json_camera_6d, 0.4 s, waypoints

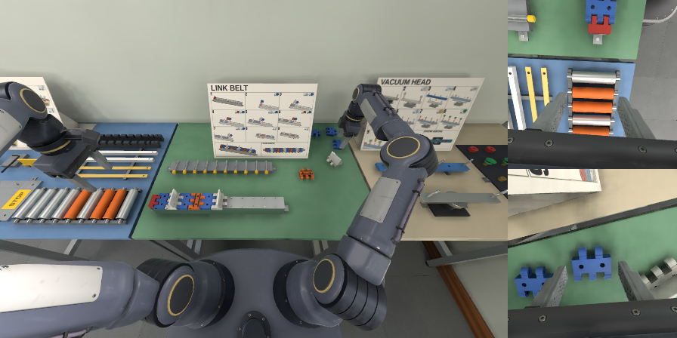R 404 -134 791, 0 60 80, -16 79 -59, 67. L -438 21 483, 0 60 80, -4 80 -60, 67. Base. Head 0 53. Camera 590, 0 -60 -80
{"right": {"position": [0.404, -0.134, 0.791], "rotation": [0.988, 0.122, -0.097, -0.156, 0.791, -0.592], "gripper": 0.067}, "left": {"position": [-0.438, 0.021, 0.483], "rotation": [0.999, 0.036, -0.026, -0.044, 0.796, -0.603], "gripper": 0.067}, "base": [0.000, 0.000, 0.000], "head": [0.000, 0.925]}

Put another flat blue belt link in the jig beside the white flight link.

{"right": {"position": [0.403, -0.129, 0.798], "rotation": [0.988, 0.122, -0.097, -0.156, 0.791, -0.592], "gripper": 0.067}, "left": {"position": [-0.438, 0.021, 0.483], "rotation": [0.999, 0.034, -0.025, -0.042, 0.797, -0.603], "gripper": 0.067}, "base": [0.000, 0.000, 0.000], "head": [0.003, 0.923]}
